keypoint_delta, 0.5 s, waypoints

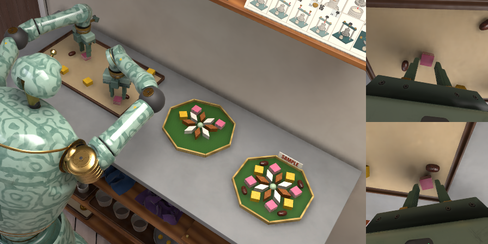R -170 1330 1327, -1 100 0, 98 1 -20, 40. L -345 1331 1597, -1 100 0, 69 1 -72, 40. Base. Camera 1377, 6 74 67, 100 -8 0

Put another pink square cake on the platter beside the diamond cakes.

R500520501499500499499500499 L496520500501500501502500501 B500500500
